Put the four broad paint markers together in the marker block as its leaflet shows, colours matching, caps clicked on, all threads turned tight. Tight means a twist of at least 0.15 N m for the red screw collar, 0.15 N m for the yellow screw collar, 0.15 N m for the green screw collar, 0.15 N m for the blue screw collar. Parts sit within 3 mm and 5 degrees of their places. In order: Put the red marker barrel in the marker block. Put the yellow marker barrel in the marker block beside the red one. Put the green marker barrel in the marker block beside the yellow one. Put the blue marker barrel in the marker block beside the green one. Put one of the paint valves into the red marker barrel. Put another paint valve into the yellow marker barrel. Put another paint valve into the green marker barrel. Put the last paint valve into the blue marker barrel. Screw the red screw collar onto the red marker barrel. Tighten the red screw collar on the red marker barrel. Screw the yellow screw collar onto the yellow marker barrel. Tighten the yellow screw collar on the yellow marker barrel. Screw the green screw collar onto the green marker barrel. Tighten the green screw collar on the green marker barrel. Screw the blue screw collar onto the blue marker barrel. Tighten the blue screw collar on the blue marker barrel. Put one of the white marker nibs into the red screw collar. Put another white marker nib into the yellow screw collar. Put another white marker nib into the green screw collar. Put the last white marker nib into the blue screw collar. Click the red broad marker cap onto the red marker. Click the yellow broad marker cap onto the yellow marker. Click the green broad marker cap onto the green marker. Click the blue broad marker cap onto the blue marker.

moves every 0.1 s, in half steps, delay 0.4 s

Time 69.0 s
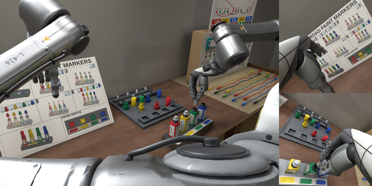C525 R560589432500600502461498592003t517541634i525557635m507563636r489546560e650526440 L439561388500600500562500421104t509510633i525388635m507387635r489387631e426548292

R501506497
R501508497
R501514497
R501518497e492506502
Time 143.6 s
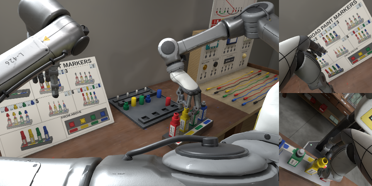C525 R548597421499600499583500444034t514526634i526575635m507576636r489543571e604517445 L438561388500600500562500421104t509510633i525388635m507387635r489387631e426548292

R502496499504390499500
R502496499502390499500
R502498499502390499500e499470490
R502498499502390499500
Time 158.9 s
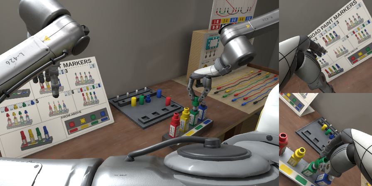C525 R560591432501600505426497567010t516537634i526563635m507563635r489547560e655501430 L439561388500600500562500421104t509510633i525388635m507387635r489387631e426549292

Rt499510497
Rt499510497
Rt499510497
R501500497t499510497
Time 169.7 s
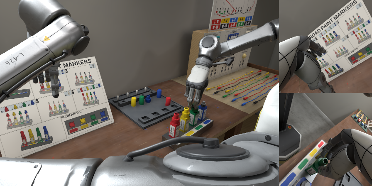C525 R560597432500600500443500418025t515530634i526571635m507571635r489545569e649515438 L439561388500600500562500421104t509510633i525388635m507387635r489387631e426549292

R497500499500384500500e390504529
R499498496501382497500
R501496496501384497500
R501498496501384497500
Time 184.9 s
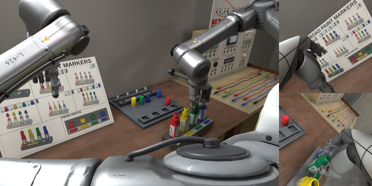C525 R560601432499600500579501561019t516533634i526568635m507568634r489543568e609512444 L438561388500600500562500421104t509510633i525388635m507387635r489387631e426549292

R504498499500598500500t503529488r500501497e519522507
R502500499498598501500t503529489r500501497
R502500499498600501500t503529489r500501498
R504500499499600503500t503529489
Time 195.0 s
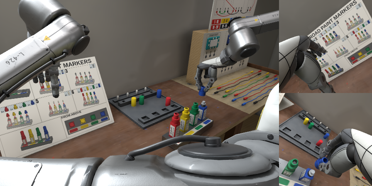C525 R571587443498600502438497579009t516537634i525563635m506563635r489546560e669504421 L439561388500600500562500421104t509510633i525388635m507387635r489387631e426549292

Rt500510497
R501500496t500511497
R498508494t500511497
R498514494501500502500t500511496
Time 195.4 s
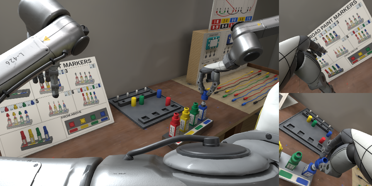C525 R572588443498600502438497578010t516537634i525563635m507563635r489546560e670504421 L439561388500600500562500421104t509510633i525388635m507387635r489387631e426548292

R501516496t500511496
R501512497t500511496
R501506497t500511497
R501502497t500511497
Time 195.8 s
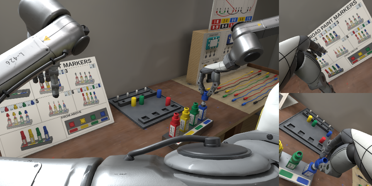C525 R571590442498600502438497578010t516537634i525563635m507563635r489546560e669504422 L439561388500600500562500421104t509510633i525388635m507387635r489387631e426548292

R501500497t500511497
Rt500511497
Rt500511497
Rt500511496
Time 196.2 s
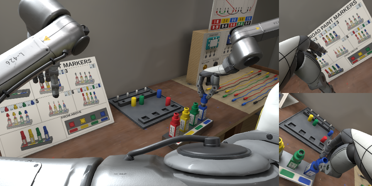C525 R572592442497600502438497578010t516537634i525563635m507563635r489546560e668505423 L439561388500600500562500421104t509510633i525388635m507387635r489387631e426548292

R499500498t499511496
R499504498t499511496
R499506498t499511497
R501508497t499511497
R501510497t499511497
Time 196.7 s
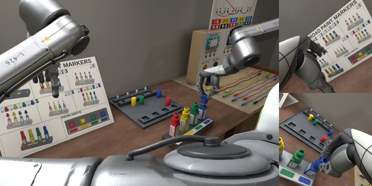C525 R571592442497600502438497578010t516537634i525563635m507563635r489546560e668505423 L439561388500600500562500421104t509510633i525388635m507387635r489387631e426548292

R501512497t499511497
R501508497t499511497
R502508499t500513496i499494498
Rt500515495i499493498
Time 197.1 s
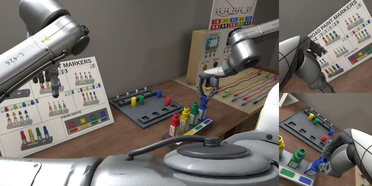C525 R571594442497600502438497578010t516537634i525563635m507563635r489546560e667505424 L439561388500600500562500421104t509510633i525388635m507387635r489387631e426548292

R502508499t500517494m500494498
Rt500517494
R501508497499508496500t500516494i499492497
R500506500496524495500t500516495
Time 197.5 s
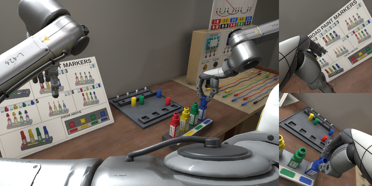C525 R571595442497600502438496578009t516537634i525562635m507562635r489546560e667505424 L439561388500600500562500421104t509510633i525388635m507387635r489387631e426549292

R500506500494550495500t500516495e433478532
R499508498495582497500t500517495i498493498
R499508498497606497500t500517494
R502508499499614496500t500517494i498494498e354484555
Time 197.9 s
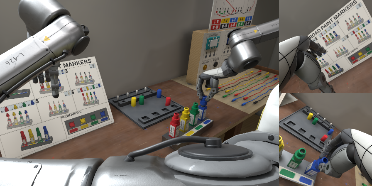C525 R571595443499600501447498585009t516536634i526561634m507562635r489546560e664504425 L439561388500600500562500421104t509510633i525388635m507387635r489387631e426549292

R500502500501614497500t500516495i498492497e363492544
R501498497501614497500t500516495
R501498496501614497500t500516495e402516527
R501500497499614498500t500516494
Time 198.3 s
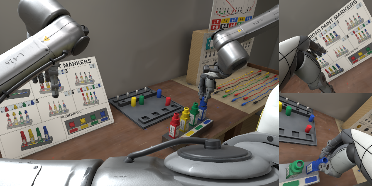C525 R571596443499600499518501598009t516537634i526562635m507563635r489546560e642500435 L438561388500600500562500421104t509510633i525388635m507387635r489387631e426549292

R501500497499614498500t500516494e442522516
R502498499497616499500t500516494
R501498497498614501500t500516495
R502500499500614500500t500516495e495530512
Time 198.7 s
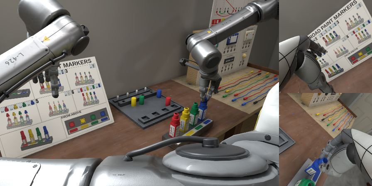C525 R571596442499600501583500555009t516537634i526562635m507563635r489546560e623502440 L438561388500600500562500421104t509510633i525388635m507387635r489387631e426549292

R502500499500614500500t500516495
R502500499498614501500t500516494
R502498499499614503500t500516494e539524502
R502498499499614503500t500516494
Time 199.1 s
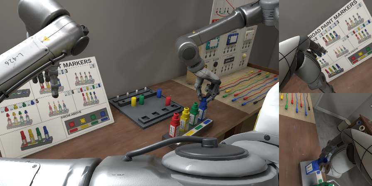C525 R571596442500600501597500477009t516537634i526562635m507563635r489546560e619507442 L438561388500600500562500421104t509510633i525388635m507387635r489387631e426548292

R502498499499614503500t500516495
R502498499499614503500t500516495
R502498499501614502500t500516495e582506480
R501498497501614502500t500516494
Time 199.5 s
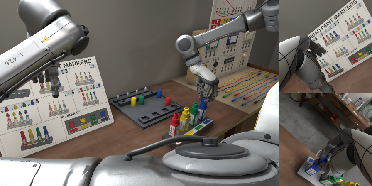C525 R571596442500600501550500414009t516537634i526562635m507563635r489546560e627511443 L438561388500600500562500421104t509510633i525388635m507387635r489387631e426549292

R501498497499614503500t500516494
R502498499499616504500t500516494
R502498499499590504500t500508498i499496499m500497499
R503498497499544504500t500500501i500499500m500499500
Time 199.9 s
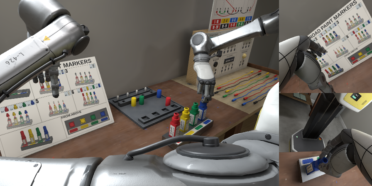C525 R571596442501600501472501404009t516537634i526562635m507563635r489546560e644513439 L439561388500600500562500421104t509510633i525388635m507387635r489387631e426548292

Rt500499500i500501500m500501500
R497498499501498502500
R499498498500472500500t500500499i500502500m500501500e471498515
R501498497502430499500m500501500
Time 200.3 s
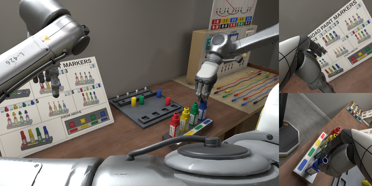C525 R571596442500600500430500429011t516536634i526562635m507563636r489546560e659513432 L439561388500600500562500421104t509510633i525388635m507387635r489387631e426549292

R499498498502398499500t499496500i500506500m500506500r500500501
R497500499499384498500t499495500i500507500m500508500r500498505e392500545
R497498497499382498500i500505500m500506500r500499506
R499498496501382497500t500498500m500502500r500499506
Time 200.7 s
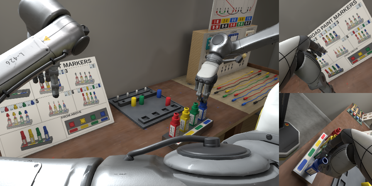C525 R572596443500600500447500415014t516535634i526565635m507564636r489546560e654513435 L439561388500600500562500421104t509510633i525388635m507387635r489387631e426549292

R501498496501384497500r500499506e407492519
R501496497501384497500r500499505
R499496496503382497500r500499504
R499498498503382497500e437478501
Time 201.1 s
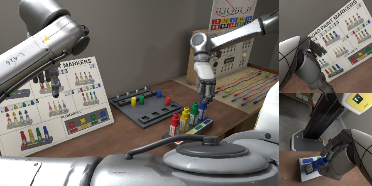C525 R571596443499600500536500407025t515530634i526571635m507571636r489545566e635513442 L438561388500600500562500421104t509510633i525388635m507387635r489387631e426548292

R499498498501382497500
R501496497501384497500
R501496497504384499500e487472492
R501498497504384499500
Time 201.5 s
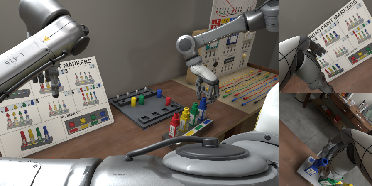C525 R571596443499600500593501464025t515530634i526571635m507571636r489544571e622510443 L438561388500600500562500421104t509510633i525388635m507387635r489387631e426549292

R499496498502382499500
R499496498501382497500e536476487
R502496499502384499500
R501498497502384499500e581484478
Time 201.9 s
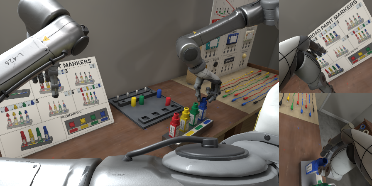C525 R571596442499600500589501545025t515530634i526571635m507571636r489544571e620504441 L438561388500600500562500421104t509510633i525388635m507387635r489387631e426548292

R501498497501384502500
R501498497501384502500e622504461
R503496497501384502500
R503496497501382502500
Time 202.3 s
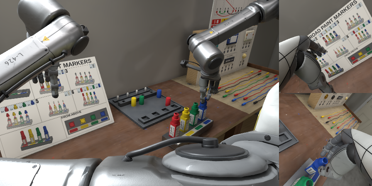C525 R571596442501600499527500596025t515530634i526571635m507571636r489544571e632500438 L438561388500600500562500421104t509510633i525388635m507387635r489387631e426549292

R502496499503408503500t500503500i500497500m500496500
Rt501504500i500495500m500495500
Rm500494500
R499498498499502503500t501503501i500495500m500494500
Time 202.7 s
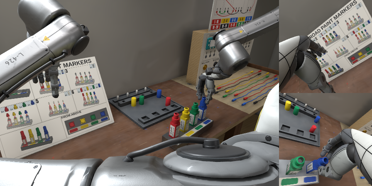C525 R571596442502600500448501585025t515530634i526570635m507571636r489544571e658503428 L439561388500600500562500421104t509510633i525388635m507387635r489387631e426549292

Rt500503501i500495500m500494500
R501498497500504500500t500499500i500497500m500499499
R501498497500528500500t500505498i499499499m500497498r500500499e464484518
R501500497500572500500t501511496i499497498m499495497r500500497
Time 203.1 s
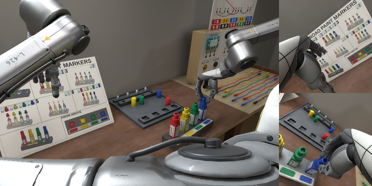C525 R571596443500600500440500580016t516534634i526565635m507565636r489544571e664505425 L438561388500600500562500421104t509510633i525388635m507387635r489387631e426549292

R499498498500604500500t501513496i499496498m499494497
R497498497502614499500t501512496i499494498m500494497r500500497e358480556
R497498497501616497500t500512496i498493497m500494497r500500497
R499498496501616497500t500512496i498492497r500500497e369498537
